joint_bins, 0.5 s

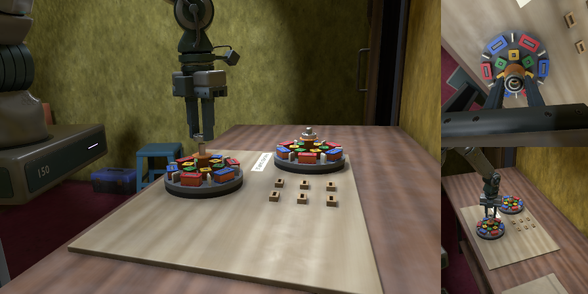R joints 15 24 16 121 -10 37 -41, 477 -5 916, -1 1 -100, 76 -65 -1, 32. Torso joints 517. Camera 579 -613 1042, -10 96 -25, 99 9 -5

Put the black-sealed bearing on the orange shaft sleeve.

127 132 126 129 126 123 130 0 128
